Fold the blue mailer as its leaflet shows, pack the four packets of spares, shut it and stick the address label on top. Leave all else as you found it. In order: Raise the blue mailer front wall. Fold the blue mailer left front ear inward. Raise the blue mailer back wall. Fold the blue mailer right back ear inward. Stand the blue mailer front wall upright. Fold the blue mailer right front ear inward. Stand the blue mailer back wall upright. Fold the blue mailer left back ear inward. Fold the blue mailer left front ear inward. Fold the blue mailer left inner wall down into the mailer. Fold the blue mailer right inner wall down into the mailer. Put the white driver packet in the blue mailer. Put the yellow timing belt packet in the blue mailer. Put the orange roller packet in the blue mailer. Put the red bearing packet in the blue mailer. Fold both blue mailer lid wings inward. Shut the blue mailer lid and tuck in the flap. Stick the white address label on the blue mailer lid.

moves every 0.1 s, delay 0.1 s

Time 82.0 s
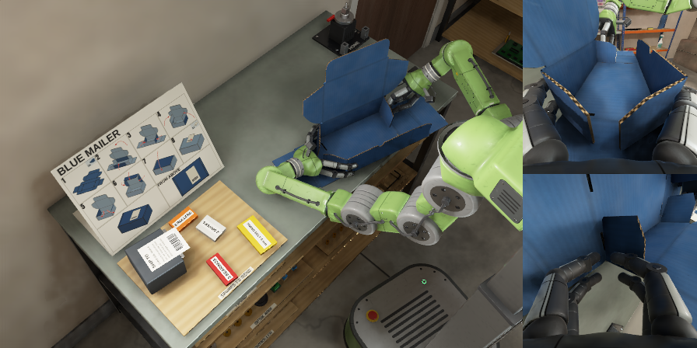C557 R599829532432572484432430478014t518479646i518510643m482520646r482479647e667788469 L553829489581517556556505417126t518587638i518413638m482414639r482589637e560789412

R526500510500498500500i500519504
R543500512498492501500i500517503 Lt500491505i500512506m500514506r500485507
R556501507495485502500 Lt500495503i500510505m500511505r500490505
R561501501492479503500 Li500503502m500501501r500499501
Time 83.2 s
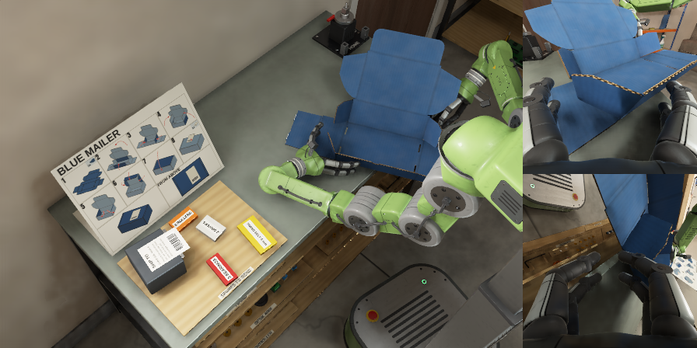C557 R635829514440565453445424465024t518479646i518519646m482521647r482479647e676779467 L554829489580517557557505418126t518587639i518414640m482414640r482586640e561790411

R462502519i500502500 Lt501500499
R462501520i500503501
R461501513 Lt500497502
R465500500m500501501
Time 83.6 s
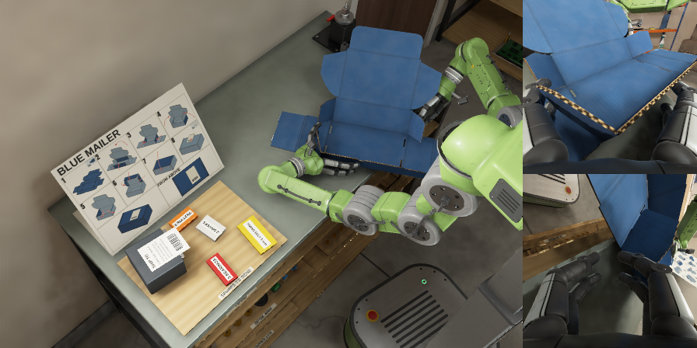C557 R619830519441564451446423466024t518479646i518520646m482520646r482479647e670781474 L554829490580517557557505418126t519590636i518412638m482413638r482587638e561790411

R470499491 Lt499497502
R481499490
R493499495
R510499506 Lt500498501
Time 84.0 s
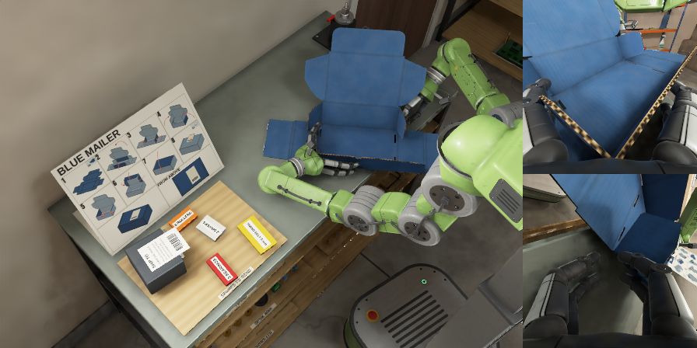C557 R607830518441564451446424465024t518479646i518519646m482521647r482479647e666782475 L554829490580517557557505418126t518588637i518412638m482413638r482587638e561790411

R524499516t500498501i500505501m500501500r500498500
R529495522t500497500i500505500m500503500
R528490522502501500500t500498500i500502500m500502500
R524486519503501500500t500496500i500504500m500506500r500496500 Lt501499501
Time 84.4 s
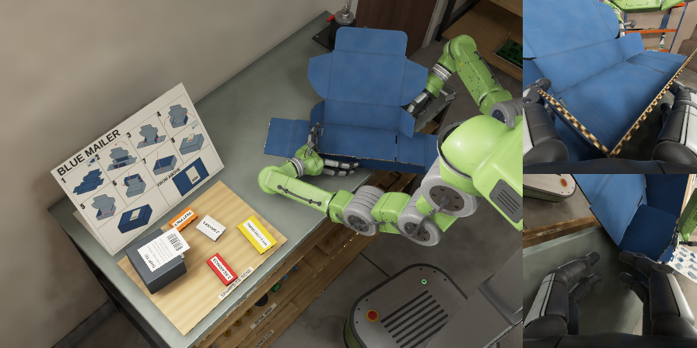C557 R614830523440564452446423466029t518478647i518523647m482522647r482478647e668780479 L554829490580517557557505418126t518587638i518412638m482413638r482587638e561790411

R521485516503500500500t500499500i500501500m500504500r500498500
R519484517503500500500t500495500i500505500m500508499r500495500 Lt501500501
R520484517503501500500t500499500i500501500m500504499r500499500
R520484517503501501500t500494500i500506500m500509499r500494500
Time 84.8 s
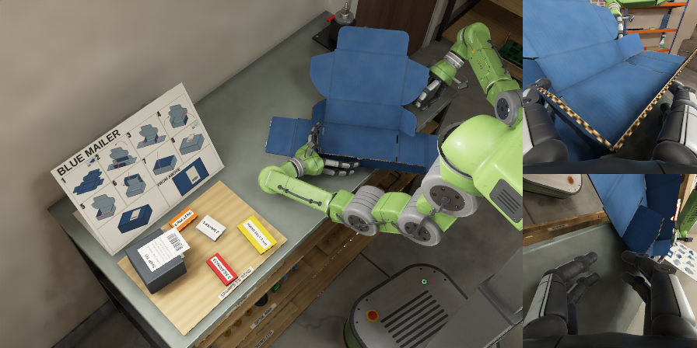C557 R623824531440566455446425463035t518475647i518525647m482527647r482475647e671776483 L554829490580517557557505418126t519587639i518412638m482413638r482587638e562790411

R520485516t500498500i500502500m500504500r500498500
R520489515502500501500t500494500i500507500m500508500r500493500e507471516 Lt499500500e499501501
R522495512t500498500i500502500m500503500r500498500
R524505507500499501500t500494500i500506500m500506500r500494500 Lt499500499
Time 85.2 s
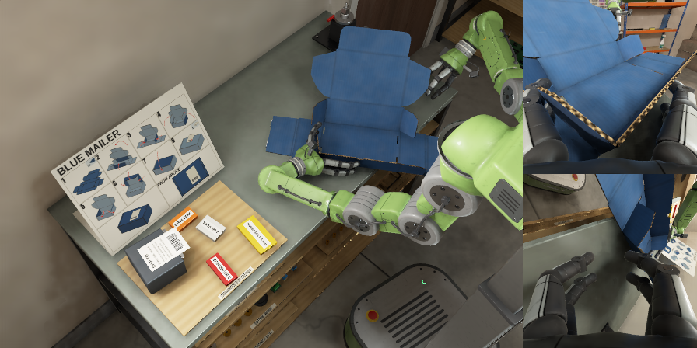C557 R631818538438566457447425461044t518470647i518530647m482533646r482470647e674769488 L554829490580517557557505418126t519587639i518412638m482413638r482587638e562790411

R525517502497498501500m500502501 Lt500500499
R518515500m500500501
hold
hold
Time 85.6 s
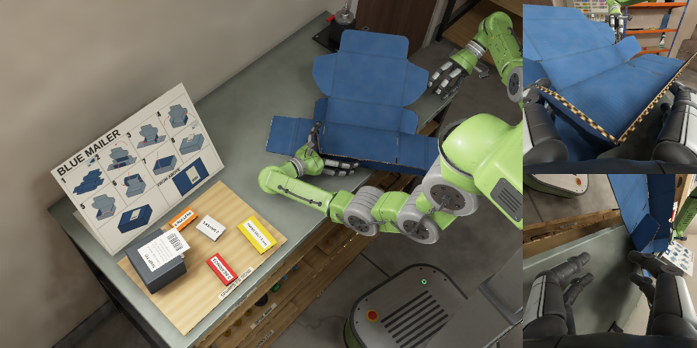C557 R640823541438564455448423462054t518465647i518535647m482538647r482465647e678766493 L554829490580517557557505418126t518588638i518412638m482413638r482587638e562790411

hold
Lt500500501
hold
R501499499 L500500499
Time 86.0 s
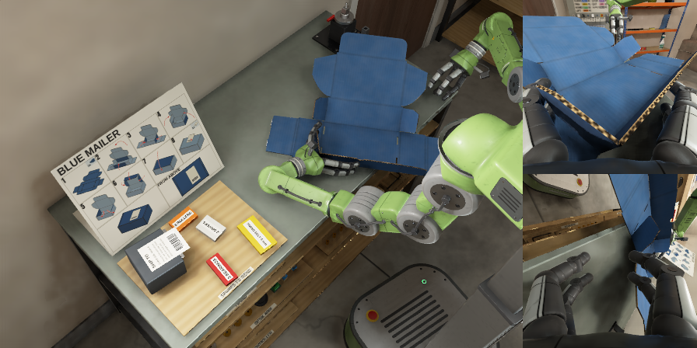C557 R640823540438564455448423462055t518464647i518535647m482536647r482465647e678766493 L554829490580517557557505418126t518588638i518412638m482413638r482587638e562790411

R501499498 L499500499
hold
hold
hold
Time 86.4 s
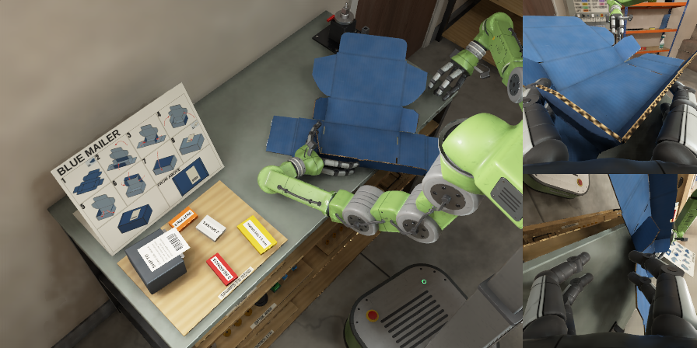C557 R641823540438564455448423462055t518464647i518535647m482536647r482465647e678766493 L554829490580517557557505418126t518588638i518412638m482413638r482587638e561790411

R502498497495505496500t500501500i500498500m500498500r500502500 L490487495500501501500t500499500i500501500m500501500r500499500
R504496495489512492500t500506499i500492498m500491498r500509498 L481473492500501503500t500495503i500504502m500504502r500497502
R506494492482520487500t500502500i500498500m500497500r500503500e502497493 L482459493499503507500t500494503i500506503m500506503r500495503e494494499
R507493490476526483500t500505500i500495500m500495500r500505500 L492453495498505511500t500488505i500517507m500517507r500483507
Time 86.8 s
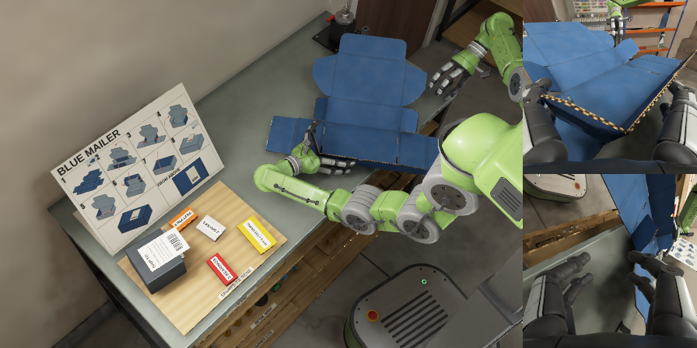C557 R641822540438564455441424472051t518466647i518533647m482534647r482467647e678765492 L550824488580519557557506418126t518587639i518414639m482414639r482586639e560788411

R508493488473529481500t500501500i500499500m500499500r500501500 L498457496498506513500t500497502i500502502m500502502r500497502
R508494489473529481500t500507499i500490498m500490498r500510498e503501489 L501468496498506514500t500496503i500502503m500502503r500499502
R507497489473529481500t500502500i500498500m500498500r500502500 L502481495498507515500t500501501i500501503m500501503r500500502
R507500489472529481500t500504501i500496501m500496501r500504501e502505489 L502489494498508517500t500497503i500504503m500504503r500493504
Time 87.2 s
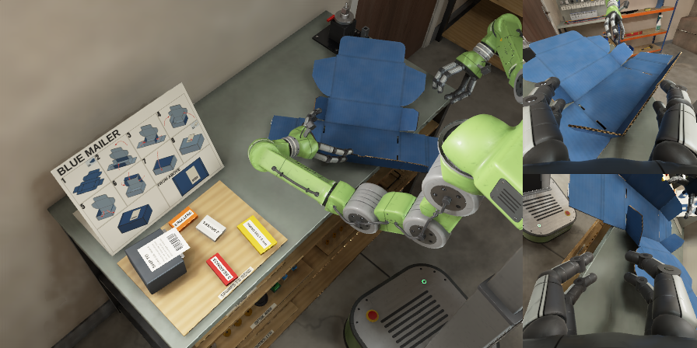C557 R644820536437565457423441525042t518470646i518528646m482529646r482472646e679763487 L547808486579535550549513414126t518579643i518420643m482420643r482579643e561785410

R506499488472530482500t500504501i500498501m500497501r500502501 L502494493498509517500t500496502i500506503m500507503r500494503
R507499488472530482500i500496500r500504500e502502489 L503498492498509517500t500494502i500507501m500508501r500494501
R507498488472530482500i500498500m500498500r500502500 L504500492498508518500i500506501r500496501
R507498488472529482500t500507498i500491498m500491498r500510498 L503500492498508518500t500493501i500506500m500505500r500494500
